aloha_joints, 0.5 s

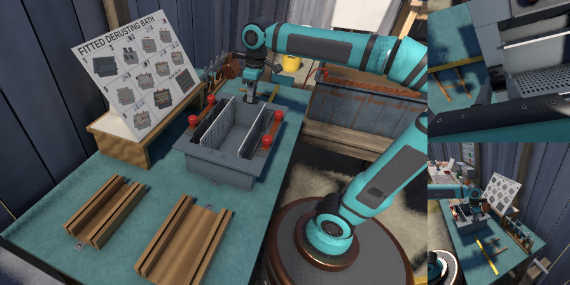R joints 5 -17 109 0 88 -12, 483 -36 139, 0 0 -100, -12 99 0, 28. Base. Camera 165 759 639, 39 -65 -65, -86 -52 0
[0.087, -0.291, 1.905, 0.002, 1.528, -0.210, 0.25, 0.000, 0.000, 0.000]

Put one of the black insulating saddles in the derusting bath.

[0.087, -0.290, 1.908, 0.002, 1.525, -0.211, 0.36, 0.000, 0.000, 0.000]
